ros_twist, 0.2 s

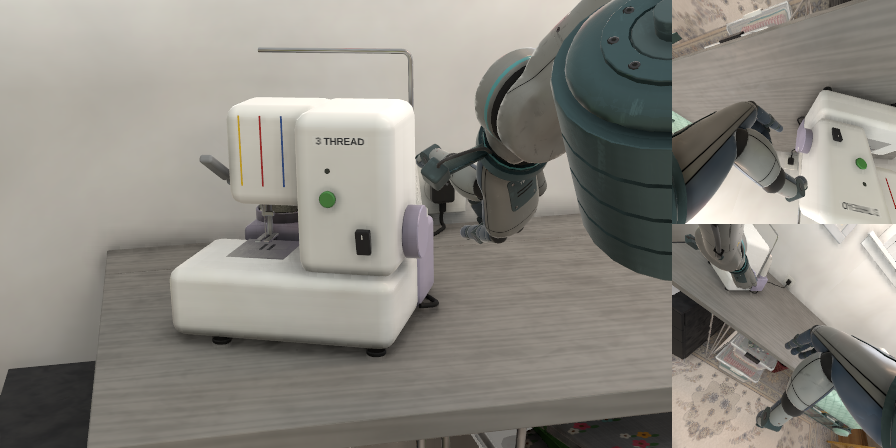R 470 135 293, 0 0 -100, 78 62 0, 93, tips 15 -10 122, 21 103 119, 4 105 123, -13 105 119, -28 101 98. L 581 543 181, 53 84 -11, -37 34 86, 48, tips 15 -2 122, 15 -93 121, 6 -37 86, -9 -31 78, -19 -32 71. Camera -373 117 435, 83 49 -26, 50 -87 -3

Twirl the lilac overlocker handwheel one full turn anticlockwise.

right_twist: {linear: {x: 0.000, y: -0.001, z: 0.000}, angular: {x: 0.00, y: 0.00, z: 0.00}}
right_gripper: {position: 0.093}
right_thumb: {thumb_x: 0.000, thumb_y: 0.000, thumb_z: 0.000}
right_index: {index_x: 0.000, index_y: 0.000, index_z: 0.000}
right_middle: {middle_x: 0.000, middle_y: 0.000, middle_z: 0.000}
right_ring: {ring_x: 0.000, ring_y: 0.000, ring_z: 0.000}
right_little: {little_x: 0.000, little_y: 0.000, little_z: 0.000}
left_twist: {linear: {x: 0.140, y: 0.001, z: -0.107}, angular: {x: 0.78, y: 1.05, z: -0.02}}
left_gripper: {position: 0.048}
left_thumb: {thumb_x: 0.000, thumb_y: 0.000, thumb_z: 0.000}
left_index: {index_x: 0.000, index_y: 0.000, index_z: 0.000}
left_middle: {middle_x: 0.000, middle_y: 0.000, middle_z: 0.000}
left_ring: {ring_x: 0.000, ring_y: 0.000, ring_z: 0.000}
left_little: {little_x: 0.000, little_y: 0.000, little_z: 0.000}
